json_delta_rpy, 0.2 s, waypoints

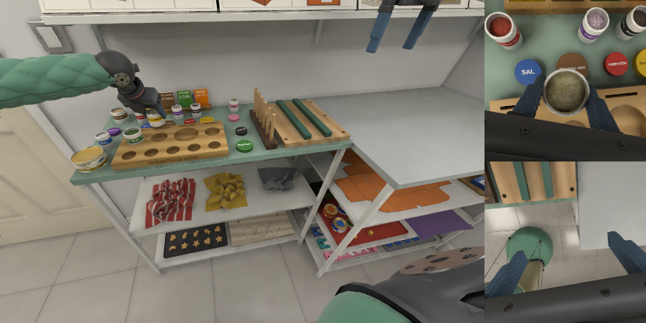R 505 -542 309, 0 0 -100, 0 -100 0, 110. L 823 60 75, 45 -21 -87, -42 -91 0, 53. Base. Camera 138 -31 398, 70 -25 -67, -34 -94 0

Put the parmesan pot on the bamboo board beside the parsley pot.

{"right": {"position": {"x": -0.2, "y": 0.0, "z": -0.1}}, "left": {"position": {"x": -32.6, "y": 0.5, "z": 0.7}, "rotation": {"roll": 0.1, "pitch": 0.0, "yaw": 8.0}, "grip": 0.40}, "base": {"forward": -0.2, "left": -0.2, "turn_left": 0.0}}
